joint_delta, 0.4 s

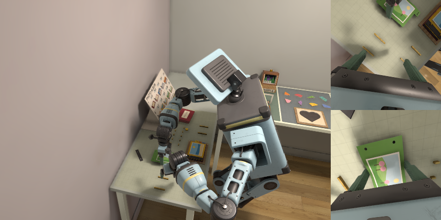R joints 108 2 -96 79 -98 82 85, 480 60 18, 0 -1 -100, -10 -100 1, 97. L joints 93 74 -68 131 -92 73 -12, 407 259 114, 14 -32 -94, -92 -38 -1, 106. Torso joints 400. Base. Camera 333 1130 1222, 10 -78 -61, -99 -13 0

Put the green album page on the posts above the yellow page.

R505501504503504505501499
